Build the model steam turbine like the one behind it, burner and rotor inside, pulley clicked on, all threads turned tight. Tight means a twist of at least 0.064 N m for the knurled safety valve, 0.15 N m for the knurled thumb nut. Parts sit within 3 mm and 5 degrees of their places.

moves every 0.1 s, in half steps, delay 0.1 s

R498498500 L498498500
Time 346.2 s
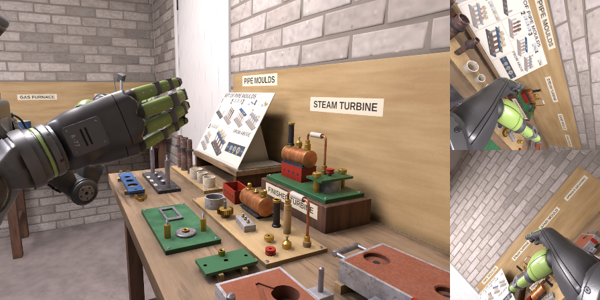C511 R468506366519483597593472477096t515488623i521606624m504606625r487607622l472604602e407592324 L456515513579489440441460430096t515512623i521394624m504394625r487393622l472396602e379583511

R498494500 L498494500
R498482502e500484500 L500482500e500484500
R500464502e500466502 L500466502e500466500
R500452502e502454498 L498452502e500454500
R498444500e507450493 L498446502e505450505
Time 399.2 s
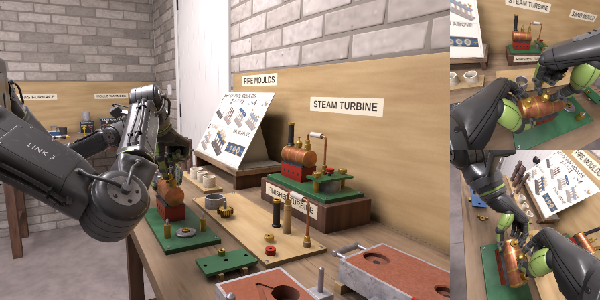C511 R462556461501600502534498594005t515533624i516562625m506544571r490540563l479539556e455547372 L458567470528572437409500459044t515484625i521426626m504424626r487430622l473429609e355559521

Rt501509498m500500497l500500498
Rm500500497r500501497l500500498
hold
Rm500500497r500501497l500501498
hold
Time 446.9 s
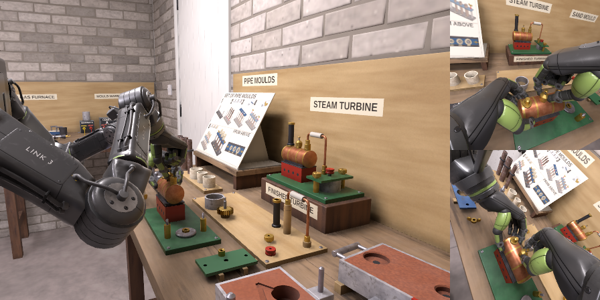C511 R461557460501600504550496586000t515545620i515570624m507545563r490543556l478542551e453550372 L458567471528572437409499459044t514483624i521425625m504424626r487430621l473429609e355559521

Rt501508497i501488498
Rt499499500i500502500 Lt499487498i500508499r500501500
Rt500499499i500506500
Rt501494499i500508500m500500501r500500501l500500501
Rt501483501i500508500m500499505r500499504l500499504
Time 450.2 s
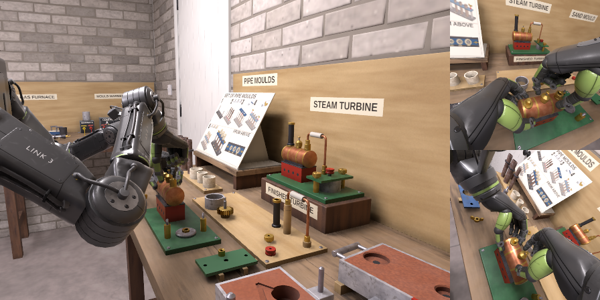C511 R461557461501600504544496590021t515522624i515572626m506543574r490540566l478539560e453549372 L458567471528572437409500459044t515484625i521426625m504424626r487430622l473429609e355559521

R498498498500492500500
R500498500500494500500
R498498498500494500500
R498496498500492500500
R498498498500492500500
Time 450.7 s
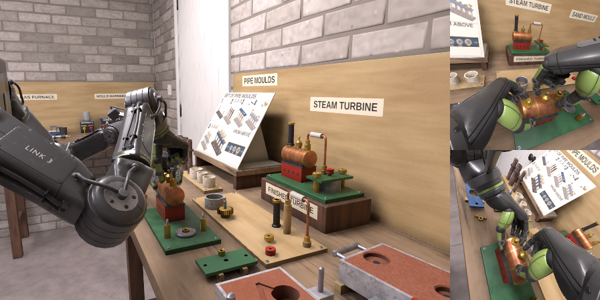C511 R461557460501600504538496592021t515522624i515572626m506543574r490540566l478539560e454549371 L458567471528572437409500459044t515484625i521426625m504424626r487430622l473429609e355559521

hold
hold
hold
R502498502498502500500t500505500i500494500
R503498506496502500500
R501498506496502500500t500501500i500498500
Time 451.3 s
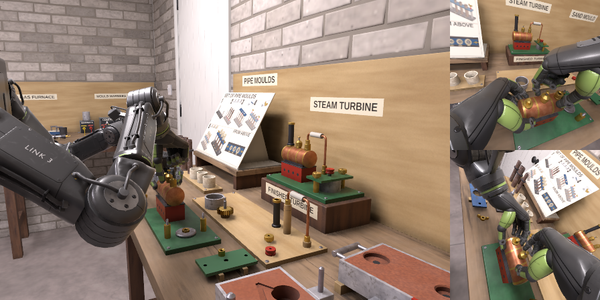C511 R461557461501600503536497593018t515524624i515570626m506543574r490540566l478539560e454548372 L458567471528572437409500459044t515484625i521426625m504424626r487430622l473429609e355559521

R502500504t501505499i501494499m500500499r500500499l501500499
R500498502498502500500t500501500i500499500m500500501r499500500l501500500
Rm500500501r499500500 Lt503485498i499507499
Rm500500501r500500501
Rr501500500
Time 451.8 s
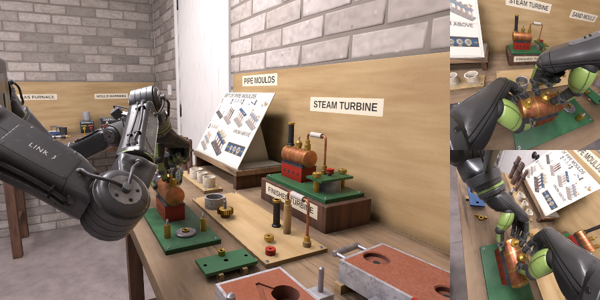C511 R462557462501600500537499593013t515527624i515566626m506543575r490540566l479539559e455547374 L458567471528572437409500459044t515484625i521426625m504424626r487430622l473429609e355559521

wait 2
Rt500505500i500494500
hold
Rt500505500i500493500
Rt500504500i501493500
Rt500501499i501497499
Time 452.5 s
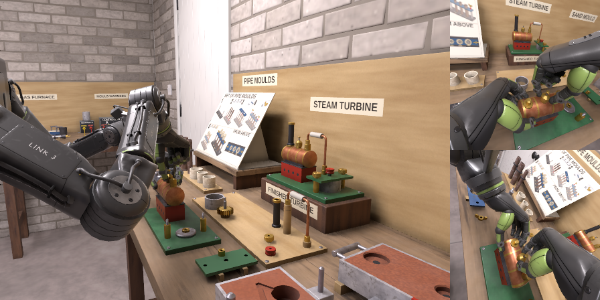C511 R462557462501600500537499593007t515531625i515561626m506543575r491540566l479539560e455547374 L458567471528572437409500459044t515484625i521426625m504424626r487430622l473429609e355559521

Rt500506498i501493497m500500498r499500499l500500499
Rt500509497i501491496m500500497r500500497l500500497
Rm500500497l501500497
Rt501508498m500500497r500500497
Rm500500497r500500497l501501497
Rm500500497
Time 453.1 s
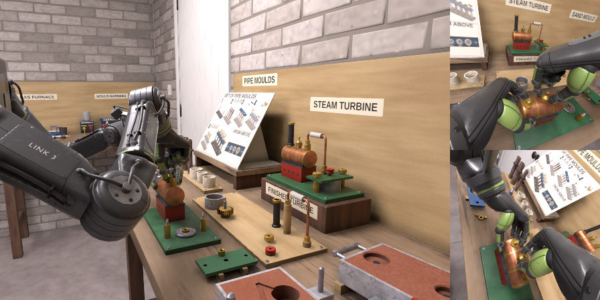C511 R462557462501600500537499593005t515532624i516560625m506544571r490540563l479539557e455548374 L458567471528572437409500459044t516484625i521426625m504425626r487431622l473429609e355559521

Rm500500497r500500497l500500498
Rm500500497r500500497l500500498
hold
Rm500500497r500501497l500501498
hold
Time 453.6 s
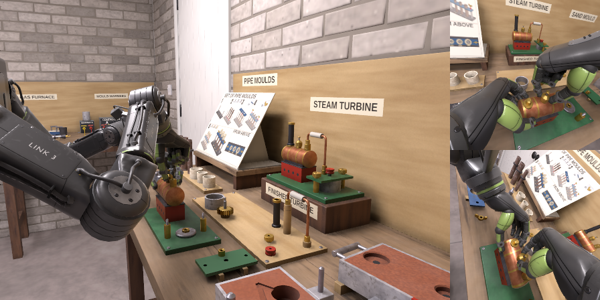C511 R462557462501600500537499593005t515532624i516560625m507544567r491540559l479540553e455548374 L458567471528572437409500459044t516484625i521426625m504425626r487431622l473429609e355559521

hold
Rm500501498r499501499l500501499
hold
hold
Rm500500499r500502499
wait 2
Rt501504499i501496499m500500502r500499501l500500501
Rt500496500i500504500r500498502l500499502
Rt498495500i501505500m500500503r500498503
Rt494497500i506503500m500500503r500499503l501499502
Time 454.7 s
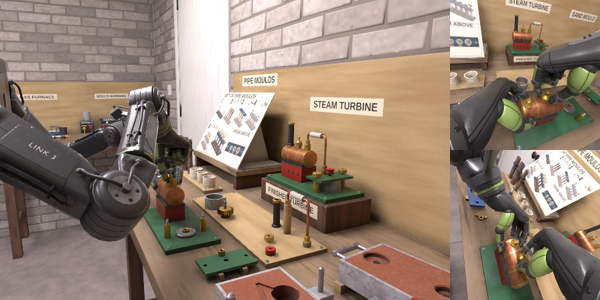C511 R462557462501600500537499593009t515530624i516562625m507545565r490541557l478541552e455548374 L458567471528572437409500459044t516484625i521426625m504425626r487431622l473429609e355559521

Rt489501500i510498500l501500502
Rt488506500i512494500m500500502r500500502
Rt492507500i508493500
Rt499508500i501493499m500500502l500500501
Rt506509499i496491498r500500501
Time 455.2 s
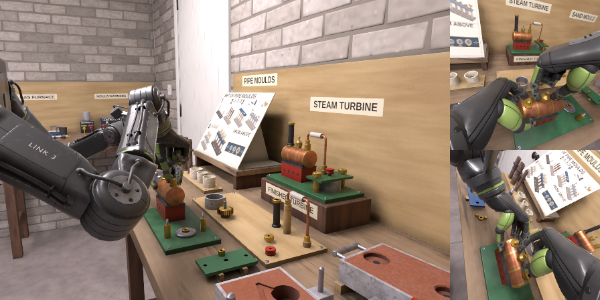C511 R462557462501600500537499593005t502532624i529559626m507545568r490541561l479540555e455547374 L458567471528572437409500459044t516484625i521426625m504425626r487431622l473429609e355559521

Rt508510499i494490497
Rt508506499i495493498
Rt508505499i496494498r500500501l501500501
Rt509505499i496494498
Rt509506498i496494497 Lt501485497
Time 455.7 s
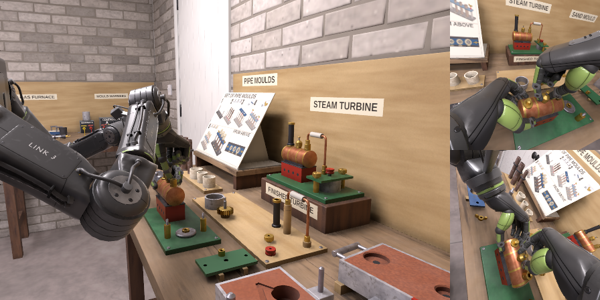C511 R462557462501600500537499593000t505535624i525556625m507545569r490541562l479540556e455547374 L458567471529572437409500459044t516484625i521426625m504425626r487431622l473429609e355559521

Rt510507498i495494497m500500501
Rt510507498i495494497
Rt511508498
Rt512508497i497492497
hold
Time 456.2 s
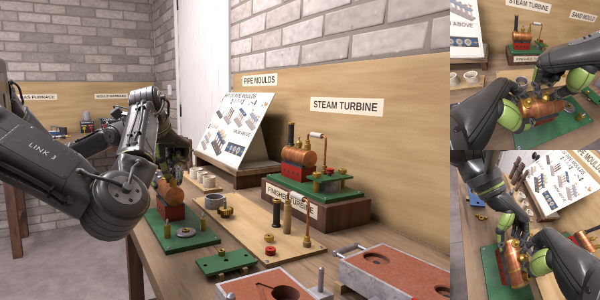C511 R461557462501600501537499593004t507533624i519558625m507545570r490541562l479540556e455548374 L458567471528572437409500459043t515483624i521426625m504424626r487430622l473429609e355559521

Rt508498500i497502500
Rt505496500i498505500
Rt501495500i499506500
Rt497496500i503503500
Rt490500500i508500500
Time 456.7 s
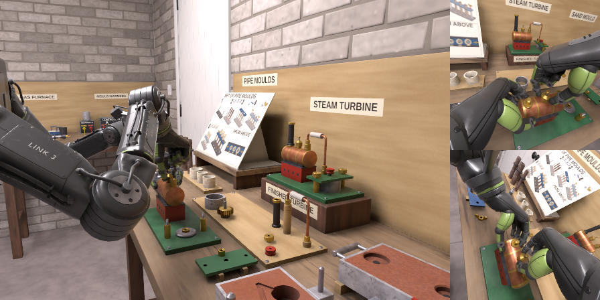C511 R462557462501600500537499593011t516528624i515564625m507545570r490541562l479540556e455548374 L458567470528572437409500459043t516483624i521426625m504424626r487430622l473429609e355559521

Rt486504500i512496500
Rt488507500i511494500
Rt495508500i505493499
Rt503509499i498491498
Rt508510499i494490497
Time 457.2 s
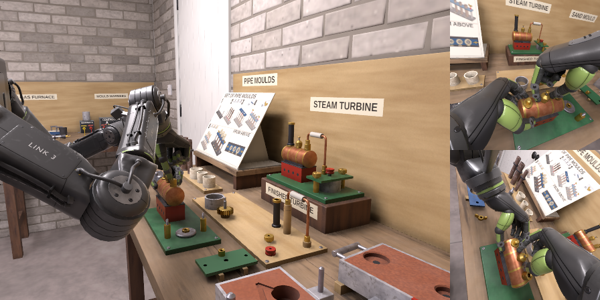C511 R462557462501600500537499593001t502535624i529557625m507545570r490541562l479540556e455547374 L458567471529572437409500459043t515483624i521426625m504424626r487430622l473429609e355559521

Rt509506500
hold
Rt508505499i497494498
Rt508506499i496494498
Rt509506499
Rt509506498i496494497
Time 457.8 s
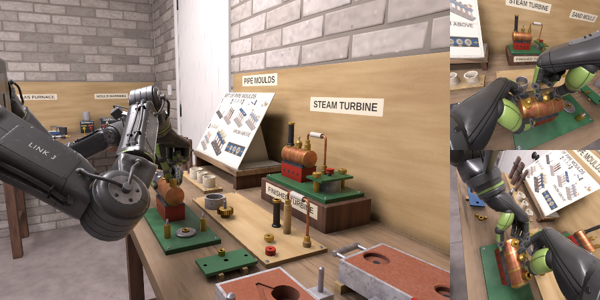C511 R462557462501600500537499593000t505536624i525556625m507545570r490541562l479540556e455547374 L458567471529572437409500459044t515483624i521426625m504424626r487430622l473429609e355559521

Rt510506498
Ri497493497
Ri497493498
Rt507508498
Rt505504499i499497498
Rt503497500i501503499
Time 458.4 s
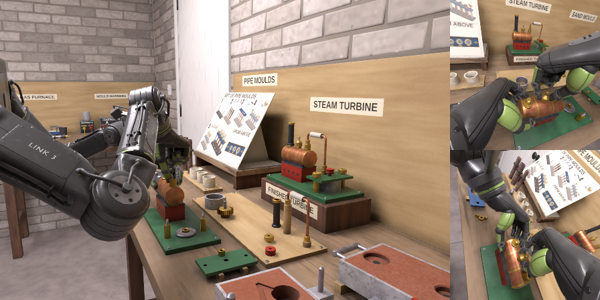C511 R461557462501600501537499593003t507533624i520558626m507545570r490541562l479540556e455548374 L458567471528572437409500459043t515483624i521426625m504424626r487430622l473429609e355559521

Rt502495500i501506500
Rt502495500
Rt503496500i498503500
Rt505498500i496502500
Rt505499500i495501500
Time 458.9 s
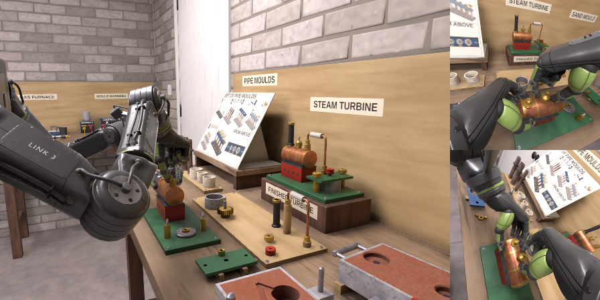C511 R462557462501600500537499593011t510528624i520564625m507545570r490541562l479540556e455547374 L458567471528572437409500459044t515483624i521426625m504424626r487430622l473429609e355559521

Rt499500500i501500500
Rt501501500i499501500m500499503r500500502l500499501
Ri498501500m500499504l500500502
Ri497501500r500499503l500499503
Rt501504500i499497500
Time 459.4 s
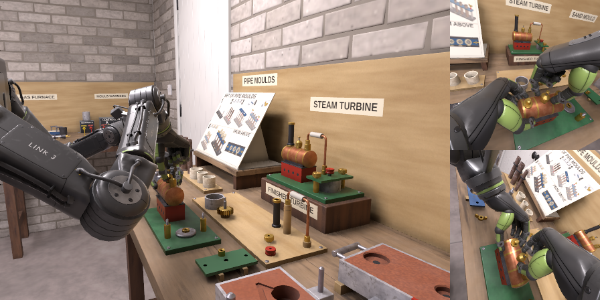C511 R462557462501600500537499593012t514528624i516566625m507544573r490541564l479540558e455547374 L458567471529572437409500459044t515483624i521426625m504424626r487430622l473429609e355559521

Ri500496500
Ri500496500
Rt500503500i500496500
Rt500498500i500495500
Rt501502500i501496499
Rt503527489i505473487m500500498r500501498l500500499
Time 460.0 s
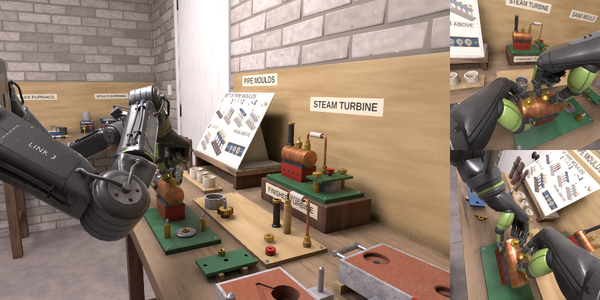C511 R462557462501600500537499593007t515531624i515562626m507544574r490540566l479539559e455547374 L458567471529572437409500459044t515483624i521426625m504424626r487430622l473429609e355559521

Rt507547473i510456470m500500497r500500497l500500497
Rt509554461i512451458m500500497l501500497
Rm500500497r500500497
Ri513449458m500500497r500500497l501501498
Rt509547464m500500497l500500498
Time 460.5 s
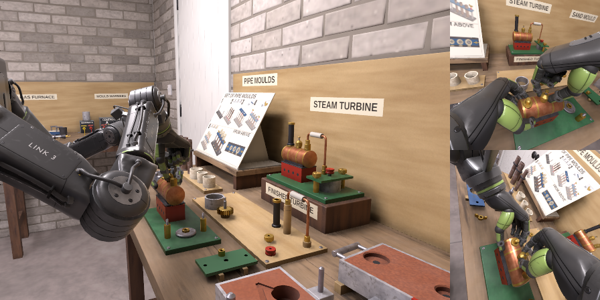C511 R462557462501600500537499593000t515538622i515564624m507544571r491540562l479539556e455548373 L458567471529572437409500458043t516483624i521426625m504424626r487430622l473429609e355559521

R500498500m500500497r500500497l500500498
Rm500500497l500500498
R498498500
Rt509544466m500500497r499501498l500501498 Lt499487498i500509498
R498498498
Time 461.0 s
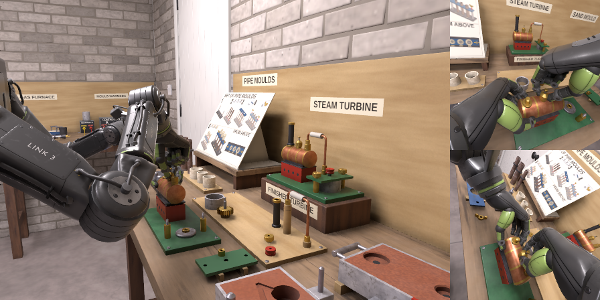C511 R462557462501600501537499593000t515542621i515567624m507544566r491540559l479540553e455548373 L458567471529572437409500458043t516483624i521425625m503424626r487430622l473429609e355559521

hold
R500498500m500501498r500501499l500501499
R500498500500500500500
R500498498
Rr500502499l500501499
R498498498500500500500
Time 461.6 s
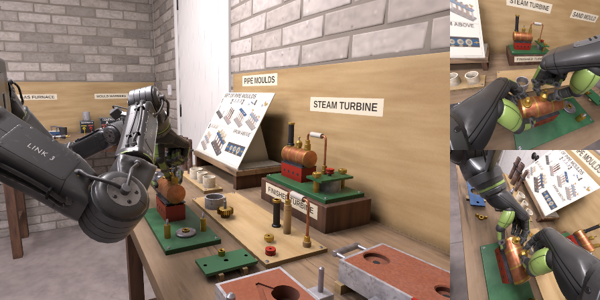C511 R462557461501600501537499593000t515543620i515568624m507545563r490541557l478541551e455548373 L458567471529572437409500458043t516483624i521425625m503424626r487430622l473429609e355559521

hold
hold
Lt498487498m501506499r501500500
R500498500500500500500
R500498498
hold
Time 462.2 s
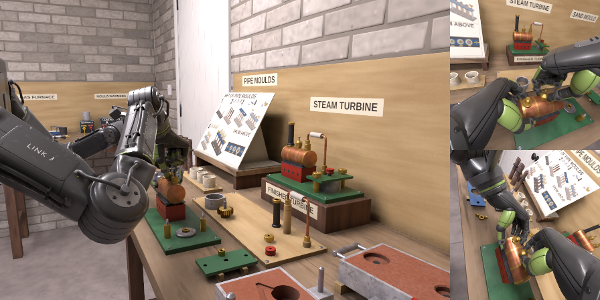C511 R461557461501600502537498593000t515544620i515569624m507545562r490543556l478542551e454548372 L458567471529572437409500458043t516483624i521425625m504424626r488430622l473429609e355559521

hold
hold
R498498498
hold
R500498498500500500500
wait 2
R498498498500502500500
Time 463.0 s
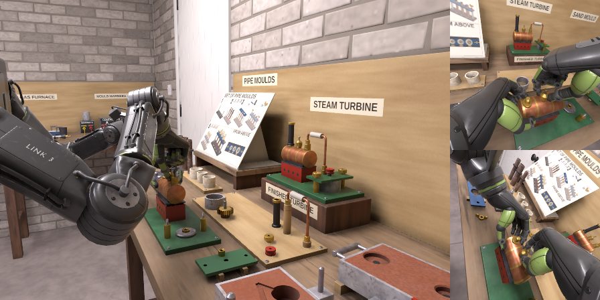C511 R461557461502600502536497593000t515544620i515570624m507545562r490543556l478542551e454548372 L458567471529572437409500458043t516483624i521425625m504424626r488430622l473429609e355559521

R498498498500506500500 Lt497487498m501507498
R500496498500508500500
R500496500498508500500
R500496500498508500500
R500496498500508500500
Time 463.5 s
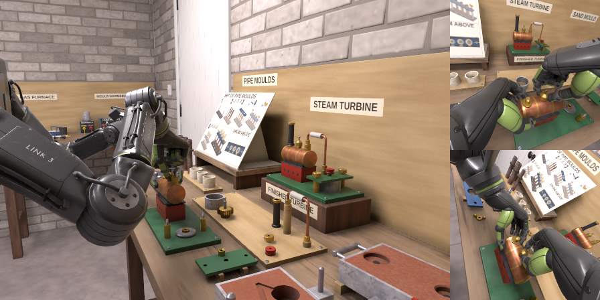C511 R461557461502600502541497591000t515545620i515570624m507545562r490543556l478542551e454549372 L458567471529572437409500458043t516483624i521425625m504424626r488430622l473429609e355559521

R500498498500508500500
R500498498500508500500
R500496498500508500500
R502496498498508500500
R502496498498506500500
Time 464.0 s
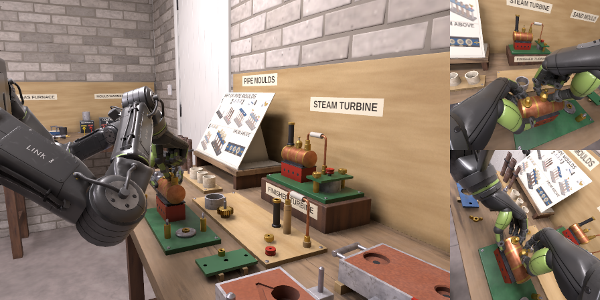C511 R461557461502600503547497588000t514545620i515570624m507545562r490543556l478542551e453549373 L458567471529572437409499458043t516483624i521425625m504424626r488430622l473429609e355559521

R500496498500506500500
R500496498
hold
R502496498498504500500
hold
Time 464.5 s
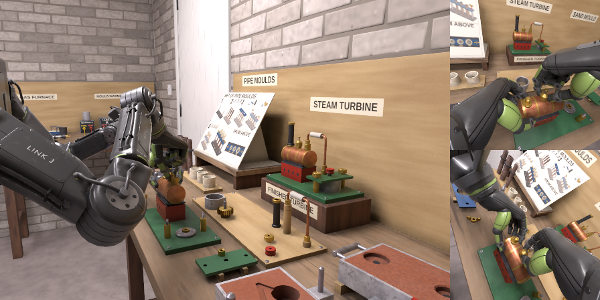C511 R461557461501600503550497587000t513545620i515570625m507545562r490543556l478542551e453549373 L458567471529572437409499458043t516483624i521425625m504424626r488430622l473429609e355559521

R500496498500504500500
R500496498500504500500
hold
R502496498498504500500t512540467i514440457
hold
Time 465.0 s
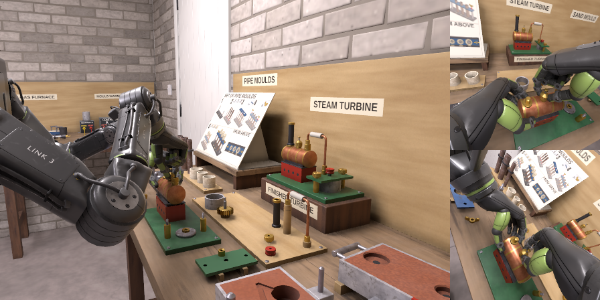C511 R461557461501600503552497585000t513545620i515570625m507545562r490543556l478542551e453550373 L458567471529572437409500458043t516483624i521425625m504424626r488430622l473429609e355559521

R502494498500504500500
Rt513540467i515440459
R498498498500500500500 L498498498500500500500
hold
hold
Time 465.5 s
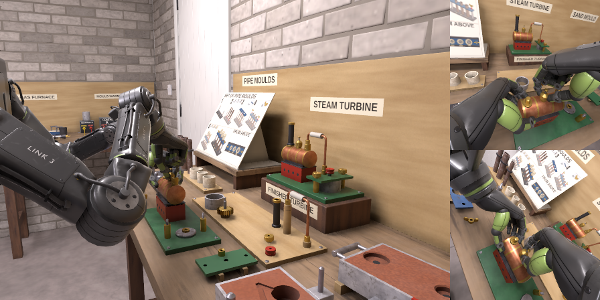C511 R461557461501600503553497585000t514545620i515570624m507545562r490543556l478542551e453550374 L458567471528572437409499458043t515483624i521426625m504424626r488429622l473429609e355559521

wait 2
Rt509533477i510450474
Rt503512494i503481495
Rt500499500i500501500
Rt500499499i499505500 Li500507499m500507498r500501500
Rt500498499i499507500
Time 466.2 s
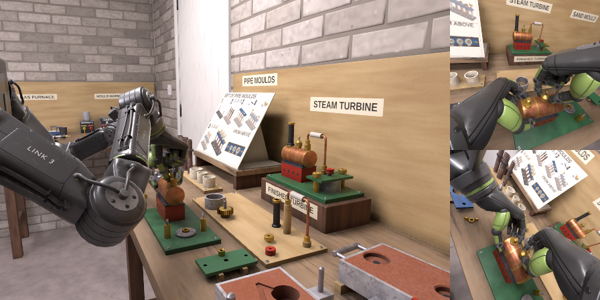C511 R461557461501600503553497585002t513540621i515569624m507545562r490543556l478542551e453550374 L458567471528572437409499458043t515483624i521426625m505424626r488429622l473429609e355559521

Rt501484502i499509501m500499505r500498504l500498504
Rt502480503i500504501m500498507l500499503
Rt502483503i501499501m499498508r500498507l501498506
Rt501494501i501494500m499500506r500500504l501500503 Lt501486498i499505499
Rt500500501m500501505r500500504l500500503
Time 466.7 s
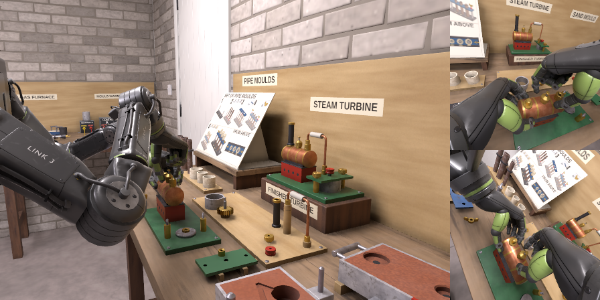C511 R461557461501600502553497585023t515522624i515577625m507543569r490541560l478540554e453550374 L458567471529572437409499458043t513484624i522427625m505424626r487429622l473429609e355559521

Rl500500502
Rr500499503
hold
Rl500500501 Lt502486498
hold
hold
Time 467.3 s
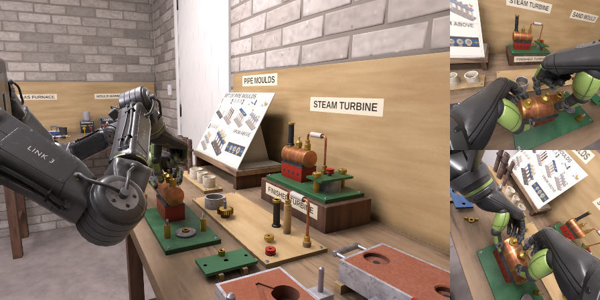C511 R461557461501600502553497585021t515522624i515572625m507544574r490540566l478540558e453550374 L458567471529572437409500458043t514484624i521427625m505424626r487429622l473429609e355559521

Rl501499501
hold
Lt503486498
hold
hold
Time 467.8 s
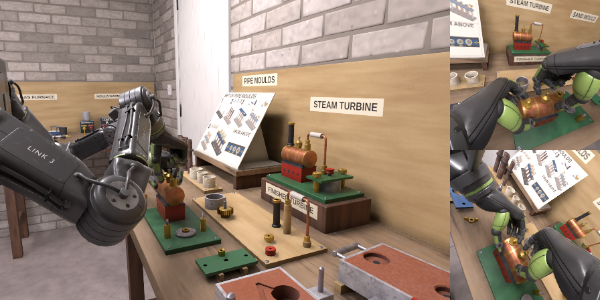C511 R461557461501600502553497585021t515522625i515572625m507544574r490540566l479539560e453550374 L458567471529572437409500458043t515484624i521427625m505424626r487430622l473429609e355559521

hold
hold
R498498498500496500500
R498498498500492500500
R500498498500492500500
R500498498500492500500
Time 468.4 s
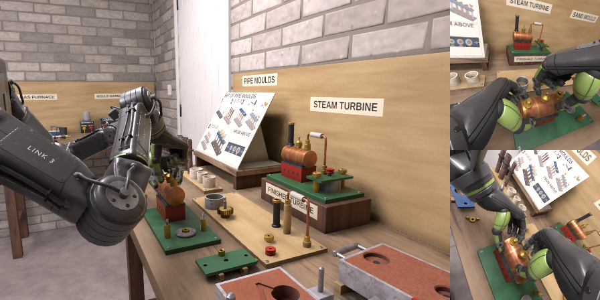C511 R461557461501600502550497587021t515522625i515572625m507544574r490540566l479539560e453549373 L458567471529572437409500458043t515484624i521427625m505424626r488430622l473429609e355559521

R498498498500492500500
R498498498500492500500
R498498498500494500500
R500498498500494500500
R498498498500492500500
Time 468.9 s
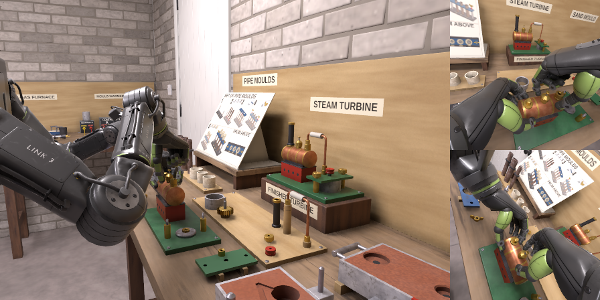C511 R461557461501600502545498589021t515522625i515572625m507544574r490540566l479539560e454549373 L458567471529572437409500458043t515484624i521427625m505424626r487430622l473429609e355559521

R498498498500492498500
R498498498500492498500
R498498498500492500500
hold
hold
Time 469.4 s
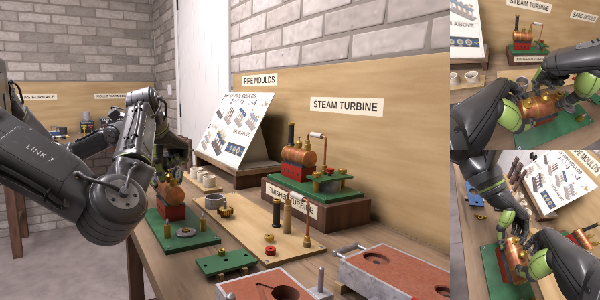C511 R461557461502600502538497593021t515522625i515572625m507544574r490540566l479539560e454548372 L458567471529572437409500458043t515484624i521427625m505424626r487430622l473429609e355559521

hold
Lt501493499i500503500m500503499
Lt499500500i500501500m500501500
Lt500502500i500498500m500498500r500498500l500498500
Lt500504500i500496500m500496500r500495500l500495500
Lt500508500i500489500m500490500r500488500l500485500
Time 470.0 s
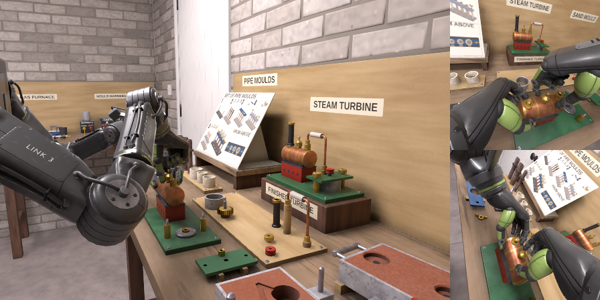C511 R461557461502600502538497593021t515522625i515572625m507544574r490540566l479539560e454549372 L458567471529572437409500458046t515486624i521426625m505424626r487430622l473429609e355559521

Lr500485500l501488500
Lt500504500m500495500r500490500
Ll500497500
Lt500499500l499497500
hold
Rt500499500 L498484498
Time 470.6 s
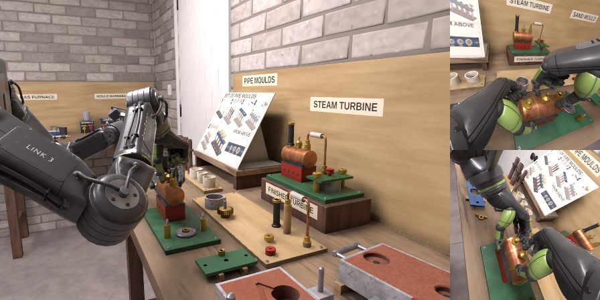C511 R461557461501600502538497593021t515522625i515572625m507544574r490540566l479539560e454549372 L458567471529572437409499458063t515492624i521415625m504414626r487414622l473413609e355559521

L498462498
R498482498 L496440504500498500500
R498454498 L492426513502494500500
R515442508503504506500t500488500i500512500 L482426530504488500500
R544448521506512515500t500484500i500517500 L472436551504480502500
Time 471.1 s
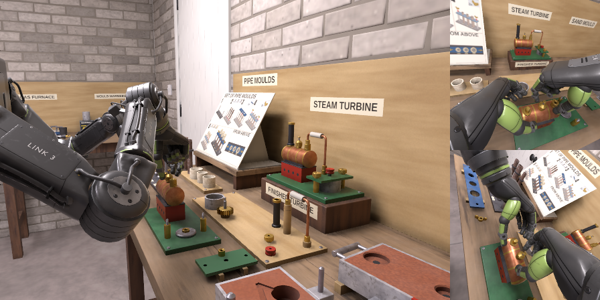C511 R461553461501600502537497593022t515521625i515572625m507544574r490540566l479539560e455547373 L458555472530572438410500456062t515492624i521415625m504414626r487414622l472412609e359555523

R561468531509518523500 L464446564504474502500
R565492532513522526500 L464454568504474502500
R563510530517522526500 L464464564504476502500
R559518525517522526500 L467470559504478502500
R554524522517522526500e500500498 L472474551504484502500
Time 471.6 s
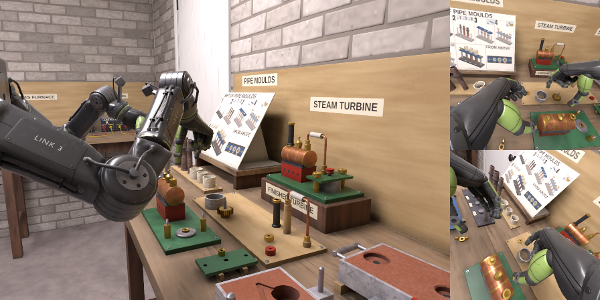C511 R477547470480597515554498584046t515505625i515589625m507544574r490540566l479539560e456543381 L449541492542575449423500436062t515492624i521415625m504414626r487414622l472412609e350545532

R550530522519524524500e501502494 L476478546504488502500
R546536518519524522500 L482486532502492502500
R539544515520520520500
R531548512518518516500 L498496500
R523550507516516514500
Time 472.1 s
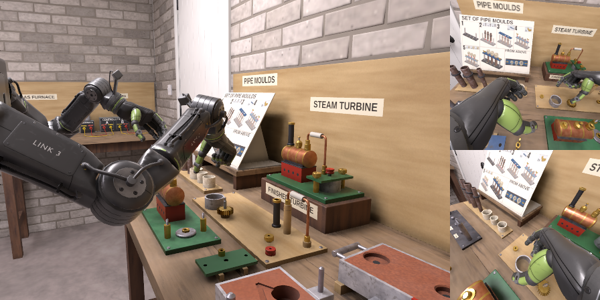C511 R489557477464586536570499572046t515505624i515589625m507544574r490540566l479539560e454547380 L444538501545577454429499430062t515492624i521415625m504414626r487414622l472412609e346542535

R514548504513514512500
R506546501509510509500
R500536500505506505500
R498520498
R500508498
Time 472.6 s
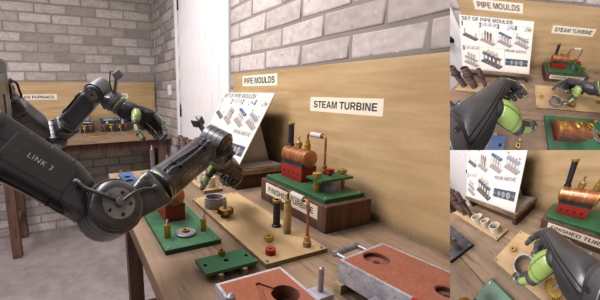C511 R492568478460579547576500565046t515505624i515589625m507544574r490540566l479539560e450553380 L444538501545577454429499430062t515492624i521415625m504414626r487414622l472412609e346542535

R500504496
hold
hold
R498498498
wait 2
R496510496
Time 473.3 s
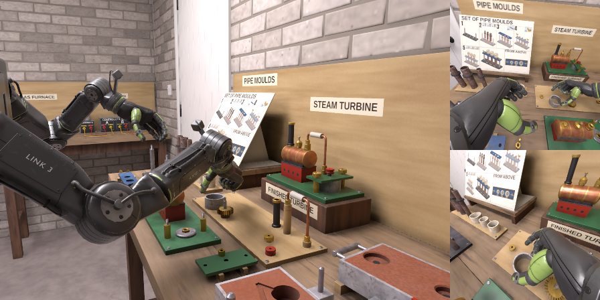C511 R492570478461579547576499565046t515505624i515589625m507544574r490540566l479539560e449553380 L444538501545577454429499430062t515492624i521415625m504414626r487414622l472412609e346542535

R497522492500502498500
R497528492
R498526496
R498524498
R498516498
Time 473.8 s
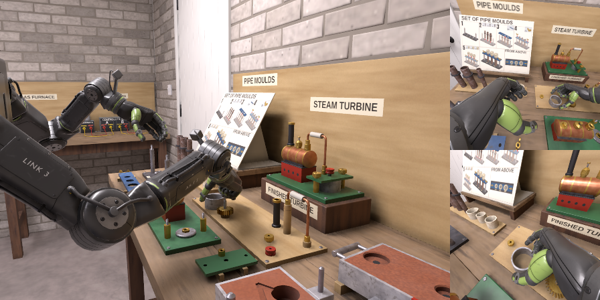C511 R492577478462579548577499564046t515505624i515589625m507544574r490540566l479539560e447556379 L444538501545577454429500430062t515492624i521415625m504414626r487414622l472412609e346542535

R498508498
hold
hold
Rt500504500i500494500
hold
Rt500504500i500494500
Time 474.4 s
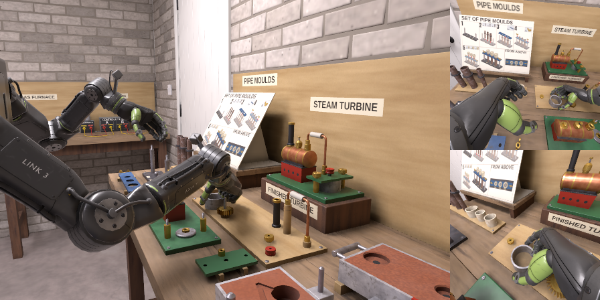C511 R492578478462579548577499564043t515507625i515586625m507544574r490540566l479539560e447556379 L444538501545577454429499430062t515492624i521415625m504414626r487414622l472412609e346542535

Rt500504500i500495500
Ri500495500
Rt500503500i500495500
Rt500501500i500498500
Rt500507500i500493500m500500498r500500498l500500499
Rt501513499i501488499m500500497r500500497l500500497
Rt501515498i501486498m500500497l501500497
